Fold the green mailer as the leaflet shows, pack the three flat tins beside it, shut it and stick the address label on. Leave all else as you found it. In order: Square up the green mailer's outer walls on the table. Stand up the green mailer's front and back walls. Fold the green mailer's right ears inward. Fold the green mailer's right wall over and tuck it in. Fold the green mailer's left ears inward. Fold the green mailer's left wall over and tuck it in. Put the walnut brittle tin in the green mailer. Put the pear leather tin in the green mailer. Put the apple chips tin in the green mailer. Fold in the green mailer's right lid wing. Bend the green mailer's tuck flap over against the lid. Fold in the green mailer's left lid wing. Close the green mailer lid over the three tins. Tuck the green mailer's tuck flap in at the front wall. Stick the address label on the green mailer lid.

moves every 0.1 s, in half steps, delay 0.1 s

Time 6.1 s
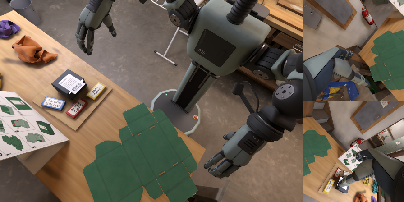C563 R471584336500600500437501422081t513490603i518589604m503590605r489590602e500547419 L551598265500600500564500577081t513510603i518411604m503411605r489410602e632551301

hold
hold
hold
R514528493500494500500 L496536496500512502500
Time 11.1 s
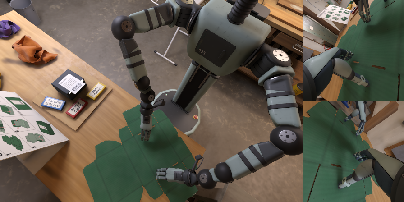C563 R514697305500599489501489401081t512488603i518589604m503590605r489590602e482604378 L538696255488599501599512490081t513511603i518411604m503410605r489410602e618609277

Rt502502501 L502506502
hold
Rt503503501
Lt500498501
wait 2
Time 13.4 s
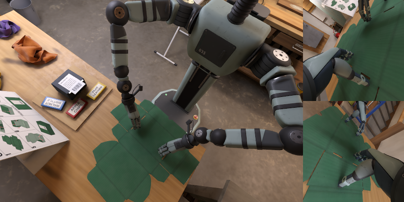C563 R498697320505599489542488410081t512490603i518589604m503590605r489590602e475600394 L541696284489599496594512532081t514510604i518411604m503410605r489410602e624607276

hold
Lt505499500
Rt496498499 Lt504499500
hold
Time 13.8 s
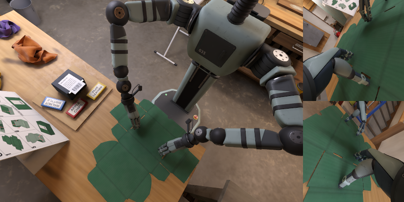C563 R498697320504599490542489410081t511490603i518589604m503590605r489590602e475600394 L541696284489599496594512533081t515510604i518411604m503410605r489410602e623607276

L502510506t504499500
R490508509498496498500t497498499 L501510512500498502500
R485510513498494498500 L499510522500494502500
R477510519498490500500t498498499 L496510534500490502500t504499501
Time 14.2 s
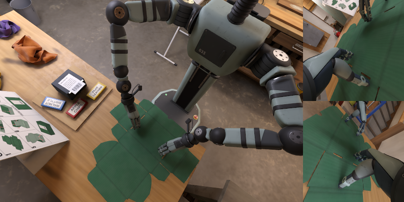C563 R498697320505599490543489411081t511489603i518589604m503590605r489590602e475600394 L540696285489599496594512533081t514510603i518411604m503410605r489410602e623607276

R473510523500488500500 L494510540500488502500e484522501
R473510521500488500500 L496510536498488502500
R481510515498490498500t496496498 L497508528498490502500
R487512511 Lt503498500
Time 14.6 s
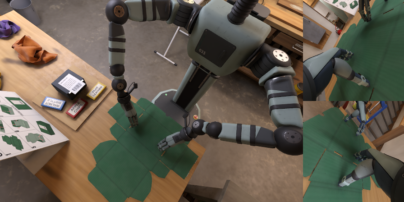C563 R494696323505599490551489415081t513492604i518589604m503590605r489590602e474600396 L539696291489599495590512541081t514511603i518411604m503410605r489410602e619609277

Rt494495498
R494512508500500500500t495495498
L502510506
Rt495494497
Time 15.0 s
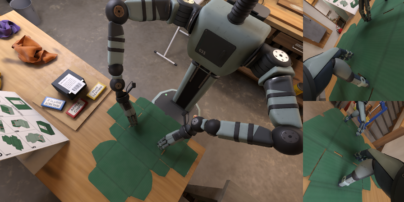C563 R493696323506599490551489415081t513491604i518589604m503590605r489590602e474600395 L539696292489599495590512542081t513511603i518411604m503410605r489410602e618609277

hold
Lt505497501
Rt497497498
Rt498498499 Lt505496501
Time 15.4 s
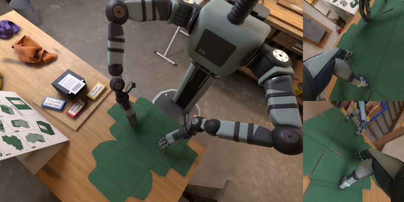C563 R493697323506599490551488415081t510488602i518589604m503590605r489590602e474600396 L539696293490599495590511542081t512511603i518411604m503410605r489410602e618609277

Rt502502501
Rm500497500
Ri498500500m500480498r500487501 Lt505497500
R498508506i496500500m501457483r500463494
Ri495500500m502452463r502447471 Lt506497500
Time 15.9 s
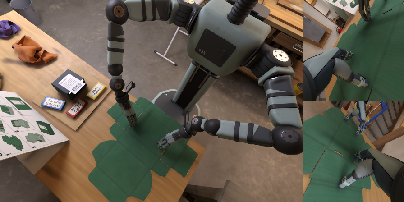C563 R492697324506599490552489415078t512489603i516589604m504569603r489576603e474600396 L539696293490599495590511542081t512510603i518411604m503410605r489410602e618609277

Rm501468462r502457456
Rm501488475r502481462
Rm501497491r501496481 Lt508497501
Rt502501500m500499495r500499494 Lt507497501
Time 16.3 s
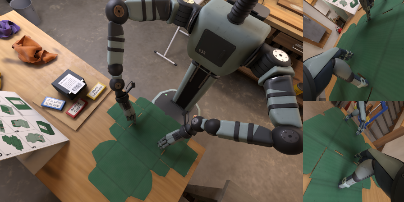C563 R492697324505599490552489415061t512489603i513587604m505537566r491534561e474600396 L539696293490599495590511542081t512510602i518411604m503410605r489410602e618609277

Rr500499496
R504492506t501509502i500496501 L498494502500502502500t506496501
R510462506498504500500t501512498i500493499 L496466502500504500500
R532450510496514500500t501510499i500490495 L486454495498512500500t501499501
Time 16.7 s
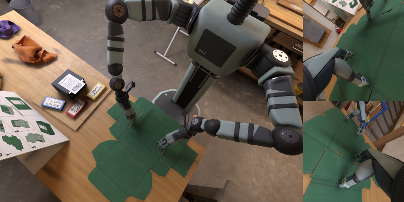C563 R493696324506599491551489415056t512492604i513584605m505537562r491533556e474599396 L539695292491599496591510541081t517508603i518411604m503410605r489410602e618609277

R563468521492526498500t500501501i500490490 L477468489498524500500t496502500
R585492530490532497500i500491487e490512532 L469490480500532498500t495503500
R589500531490536497500t500499502i500494495e491526524 L463500478500536498500
R589504529492536498500t500516496i500495504m500500499r500500499 L461504478500536498500
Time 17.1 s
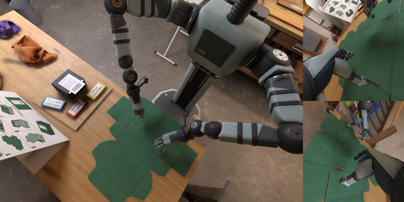C563 R506690328504599484534484407045t513496604i513571595m505537562r491533556e473596403 L533690290491600497597509524081t514510603i518411604m503410605r489410602e618603277

R589504527490536497500t500504496i500502501m501500500r500501500 L463504478500536496500
R593506523488534497500t499502494i500499495 L465504478500536496500
R595508515486532497500t499499492i500501494m500500501 L467502480500534498500
R594510505484528499500t500505490i500498496 L469502482500530498500
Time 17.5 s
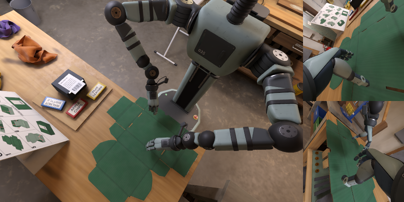C563 R527691333501597475506475403037t512503599i513569593m506537562r491534556e473610399 L524691284494600499600506494081t513510603i518411604m503410605r489410602e610603278

R588514492482522501500t501509495i501497499r500499500e544664466 L471502483500528498500
R581520482482516501500t501516500i502486496m500500498r500500498e569684481 L471502485500528498500
R572532472482514501500t500500499i500499500m501500500r500499500e593674491 L471502485500528496500
R566546463480516503500t500499497m501500500e605648489 L467504482498532496500
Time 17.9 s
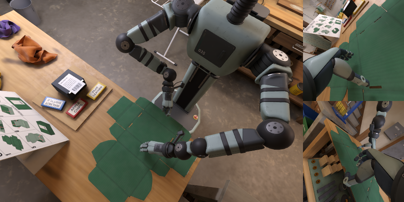C563 R542694330499594466494466406022t513515595i514562590m505537562r491534555e481637394 L519692281495600500597505476081t513510603i518411604m503410605r489410602e604604280

R542546458482514503500t500495496i499507501m500500501r500500501e581590488 L465506480498534496500
R508532458486508503500e533528488 L463506480500534498500
R482518459490502503500e499494490 L471512487500528498500
R474508465490500501500e484482493 L484520495
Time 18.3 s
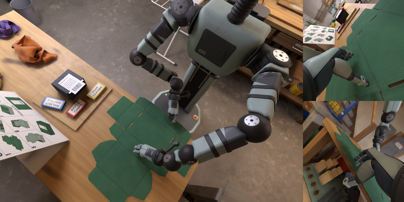C563 R547702320494590456488456411029t513511591i513567591m505537562r491534556e497656391 L511694277498600501587502451081t513510603i518411604m503410605r489410602e589610287

R479502477e486482495 L496522500500504500500
R493498490e492490498 L504524500
L504518500
Lt499500500
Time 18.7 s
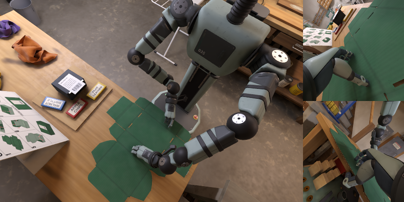C563 R545703317494588454488453412029t513511591i513567591m505537562r491534556e495654391 L510697276497600501586503450081t513510603i518411604m504410605r489410602e587615289

hold
hold
Lt499500500
Lm499500501
R500496500 L504512502
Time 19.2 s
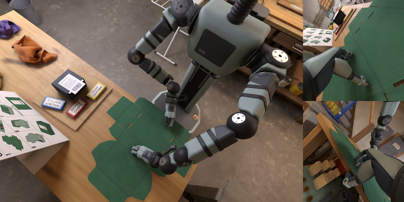C563 R545703317494588454488453412029t513511591i513567591m505537562r491534556e495654391 L509697276497600501586503450081t513511603i518411604m504410605r489410602e586615289

R500480496500500502500 L504514502
R500462492 L504516502
R499448490 Lm499500501
R495440488502496500500t499501499
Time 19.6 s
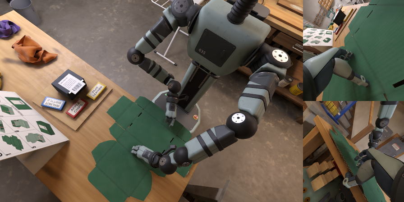C563 R545697316493588454488453412029t513510591i513567591m505537562r491534556e494653390 L509697276496600501586504450081t513511603i518411604m504411605r489410602e586615289

R493432484504492500500e458446500 L506516502t499499500
R489426481504488498500 Lm499499502
R487428479504490498500
R483432477504492500500e455424512
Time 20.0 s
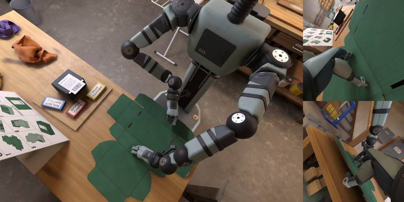C563 R543681312497589456494455411029t514511590i513567591m505537562r491534556e485639390 L509697276496600501586504450081t511511603i518411604m503410605r489410602e586615289

R481438475502492500500e464426506
R477442473502492498500e472428501 Lt501499500
R473448473504494498500t499501500
R466444464506494500500 Lt502499500m499499500
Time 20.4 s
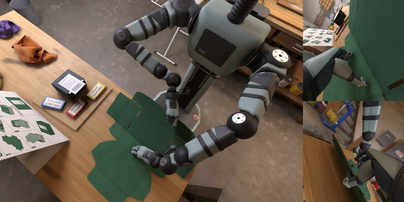C563 R540670307499590456498456410028t513511590i513567591m505537562r491534556e480628390 L509697276496600501586504450081t512511603i518411604m503410606r489410602e587615289

R462442456506494500500
R460444454504496498500 Lt502498501m499500500
R464452458502496498500 Lt502497501
R477470475 Lt502496501
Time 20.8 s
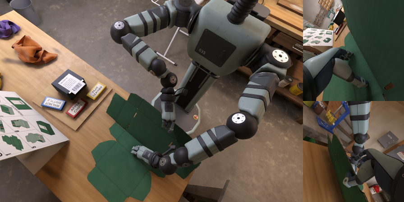C563 R533659299500591458501458409028t513511591i513567591m505537562r491534556e478617388 L509697276496600501586504449081t512511603i518411604m503410605r489410602e586615289

R492490494t498500499 Lt503495501
R511516517
R526536533500502500500 Lt503494501
R534552544500504500500e503548510
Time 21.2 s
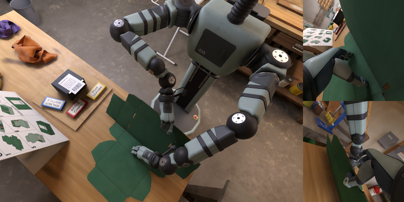C563 R533659299501591459502459409028t512512590i513567591m505537562r491534556e478615387 L509697276497600501586503449081t512510603i518411604m503409605r489410602e586615289

R536558546e505558516 Lt503496501
R534564544498502502500t500499500 Lt503497500m499502501
R528566537498504502500
R522566533500506500500t501499500 Lm499503501
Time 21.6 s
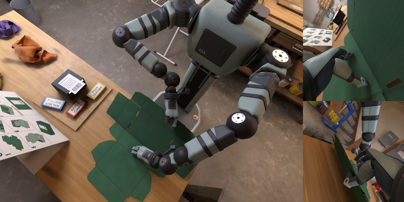C563 R541673309499591458500458409028t512511590i513567591m505537562r491534556e479628391 L510697276497600501586503449081t512510602i518411604m503409605r489410602e586615289

R521562527502508500500e520544491 Lt503497501
R515558523504508500500e525544485
R513552521506508498500 Lm499503501
R509532514504506500500 Lt503496501
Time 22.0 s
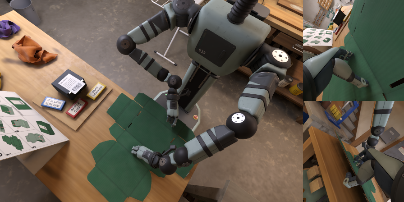C563 R544685314497592462494461408029t512511590i513567591m505537562r491534556e484636388 L509697276497600501586503449081t513511602i518411604m503410605r489410602e586615289

R504510504502504500500
R502500500 Lm499503502
hold
hold
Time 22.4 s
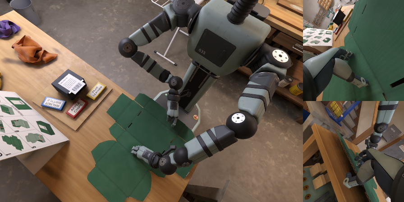C563 R545687315496593463493462408029t512511590i513567591m505537562r491534556e485637387 L509697276497600501586503449081t513510603i518411604m503410605r489410602e586615289

hold
Lm499504501
hold
R500502500
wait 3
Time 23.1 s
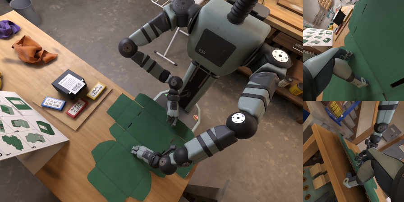C563 R545687314496593462493462408029t512511590i513567591m505537562r491534556e485637387 L509697276497600501586503449081t513510602i518411604m503410605r489410602e586615289

hold
Re499486490
R502498500e498456468 Lm499505502
Re501434450
R500500500e505426448
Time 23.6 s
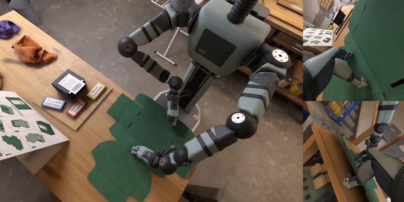C563 R545687314497593462493462408029t512511590i513567591m505537562r491534556e485629380 L509697276497600501586504449081t513510602i518411604m503410605r489410602e586615289

Re513424447
Re519428451
Re522436455 Lm499505501
R500500502500500500500e528440459
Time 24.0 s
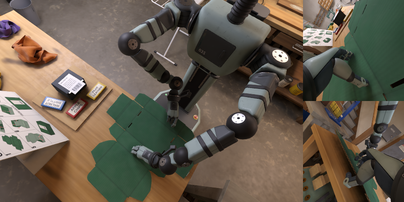C563 R545687314496593462493462408029t512511590i513567591m505537562r491534556e489613369 L509697276496600501586504449081t513510603i518411604m503410605r489410602e586615289

Re532440460
Re536444464
R500500502e540446466
R500498502500500500500e542452470
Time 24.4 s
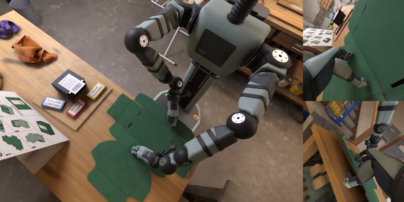C563 R545687314497593462493462408029t512511590i513567591m505537562r491534556e495603363 L509697276497600501586503449081t513510602i518411604m503410605r489410602e586615289

Re543458474
Re547460474
Re549464476
R498500500e549470478
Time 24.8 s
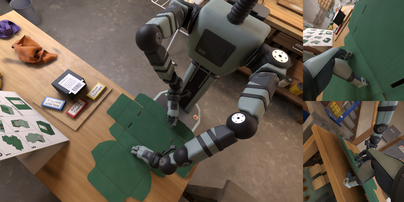C563 R545687315497593462493462408029t512511590i513567591m505537562r491534556e509591355 L509697276497600501586503449081t513510602i518411604m503410605r489410602e586615289

Re551474481 Lm500505501
Re557474481
Re559476483
R504498508506504498500e502496500 L508500502500498496500
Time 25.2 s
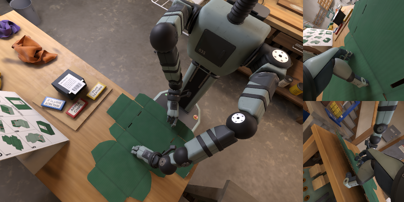C563 R545687315497593462493462408029t512511590i513567591m505537562r491534556e521586351 L509697276497600501586503449081t513510602i518411604m503410605r489410602e586615289

R505494520516508497500 L512474501500496496500
R501484526524512495500e386550544 L514448495500490496500t501499501
R489460517528506497500e420502546 L531432486502472494500t498503500m500499500
R480440499532496500500e464434546 L553430475504452492500m500496499
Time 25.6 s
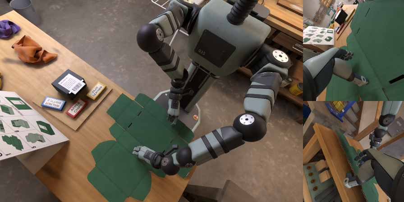C563 R545685318498597475487475404029t512511590i513567591m505537562r491534556e507591355 L512691275499600501589501454081t515507603i518411604m503415606r489410602e589609287

R467452474532486502500e457430558 L568434465506440490500
R448478453530478500500 L572440464509438488500
R439512449522476497500 L560450463515438489500e565472483
R446536459516480497500 L550460462521442489500
